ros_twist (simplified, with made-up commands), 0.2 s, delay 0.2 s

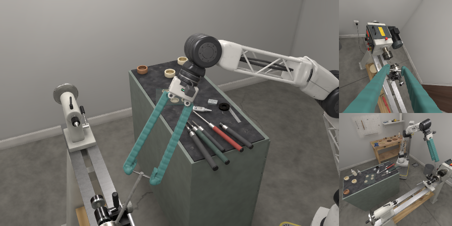R 838 593 474, 27 51 -82, 89 19 41, 59. Camera 487 1253 1262, 29 -74 -60, -93 -36 -1

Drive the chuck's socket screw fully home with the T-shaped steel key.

twist: {linear: {x: 0.003, y: -0.002, z: 0.002}, angular: {x: 0.00, y: 0.00, z: 0.00}}
gripper: {position: 0.050}
